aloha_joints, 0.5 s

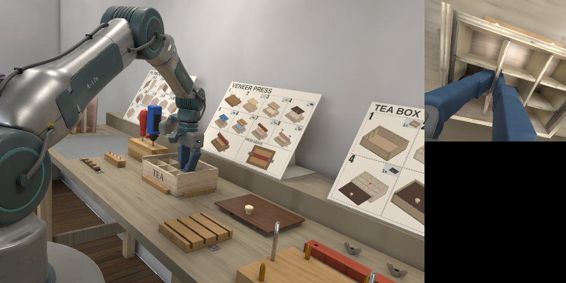R joints 14 53 68 0 59 31, 702 -172 39, 0 0 -100, 71 70 0, 3. Torso joints 168. Base. Camera -380 -326 398, 97 7 -22, 9 -99 9
[0.251, 0.923, 1.184, 0.000, 1.032, 0.543, 0.04, 0.168, 0.000, 0.000, 0.000]

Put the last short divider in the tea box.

[0.251, 0.924, 1.190, 0.001, 1.027, 0.543, 0.18, 0.168, 0.000, 0.000, 0.000]
